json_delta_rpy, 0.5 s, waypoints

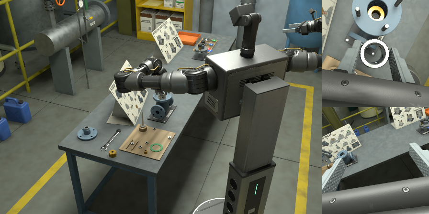R 334 -520 1394, 82 49 -29, 50 -87 -4, 110. L 546 209 1023, 41 -26 -87, -51 -86 1, 48. Base. Camera -1101 979 2118, 76 -35 -55, -42 -91 0

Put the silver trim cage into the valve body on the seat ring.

{"right": {"position": {"x": 0.0, "y": -0.3, "z": -0.2}}, "left": {"position": {"x": 86.4, "y": -47.3, "z": 8.6}, "rotation": {"roll": -1.1, "pitch": -3.5, "yaw": -15.7}, "grip": 0.35}}
